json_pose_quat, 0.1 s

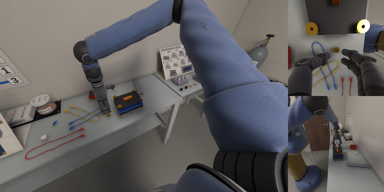R 654 9 84, 1 0 -100, -100 0 -1, 32, tips 0 -28 177, 15 26 178, -15 27 178. Base. Camera 134 -37 591, 69 -29 -66, -39 -92 0
{"arm": {"position": [0.654, 0.009, 0.084], "rotation": [0.002, -0.707, 0.707, -0.002], "gripper": 0.032, "thumb": [0.000, -0.028, 0.177], "index": [0.015, 0.026, 0.178], "middle": [-0.015, 0.027, 0.178]}, "base": [0.000, 0.000, 0.000]}

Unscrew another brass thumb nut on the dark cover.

{"arm": {"position": [0.655, 0.009, 0.112], "rotation": [0.002, -0.598, 0.801, -0.001]}}
